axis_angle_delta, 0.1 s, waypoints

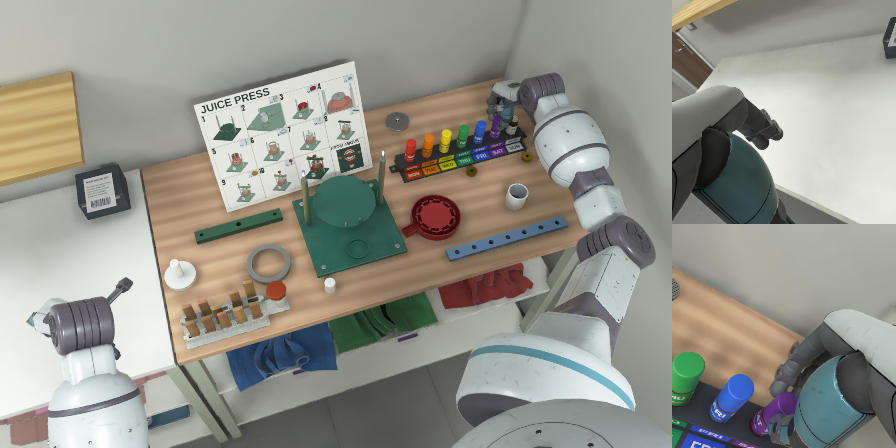R 243 -1084 103, 0 0 -100, 57 -82 0, 17, tips 21 39 152, 33 76 154, 9 76 154. L 808 -33 291, 0 0 -100, -100 0 0, 119, tips 21 14 152, 30 -130 154, 6 -130 154. Base. Camera 157 163 1406, 23 -48 -84, -91 -41 -1

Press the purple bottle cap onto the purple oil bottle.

right position: 0.0 0.0 -0.4; rotation: 0.88 0.48 0.02 0.1; gripper: 0.1; thumb: 0.4 4.1 -1.8; index: -0.3 -2.1 -0.8; middle: -0.1 -2.0 -1.0
left position: 0.0 -0.1 0.0; thumb: 0.0 0.0 0.0; index: 0.0 0.0 0.0; middle: 0.0 0.0 0.0
base: 0.0 0.1 0.0
